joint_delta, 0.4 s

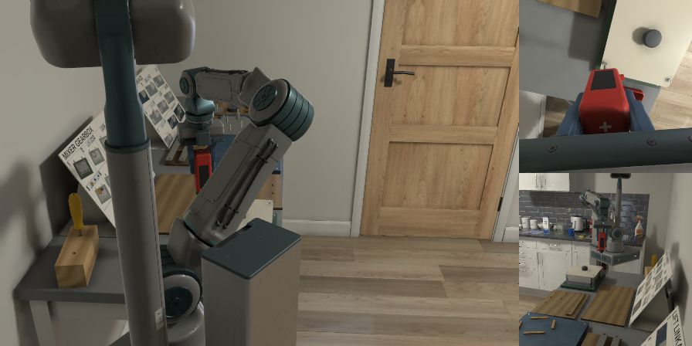R joints -65 -43 -89 104 -44 81 20, 312 -369 274, -1 0 -100, -59 -81 1, 42. Torso joints 558. Base. Camera -539 499 842, 55 -71 -44, -79 -61 1

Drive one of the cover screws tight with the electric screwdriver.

R499493488518490481506490
